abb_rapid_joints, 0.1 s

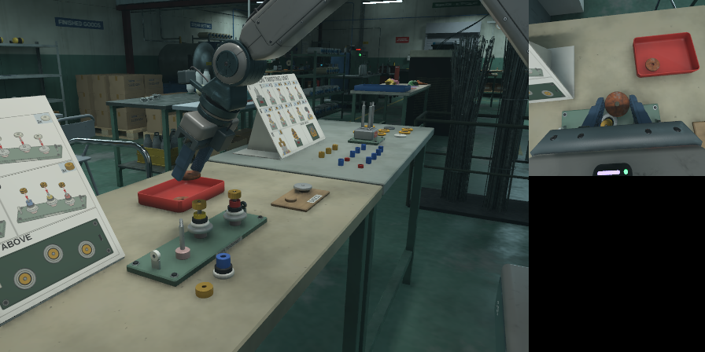R joints 13 31 10 97 -7 22 1, 697 -57 127, 51 -1 -86, -2 -100 0, 45. Torso joints 493. Base. Camera 232 543 326, 44 -86 -27, -89 -46 0
MoveAbsJ [13.4,30.7,10.0,97.1,-7.0,21.8,0.9], vmax, fine, tool0;
g_MoveTo 45.0;
Set_torso [492.5];
Set_base [0.0,0.0,0.0];

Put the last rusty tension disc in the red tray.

MoveAbsJ [20.2,36.3,13.3,87.6,-5.8,26.0,-5.8], vmax, fine, tool0;
g_MoveTo 35.1;
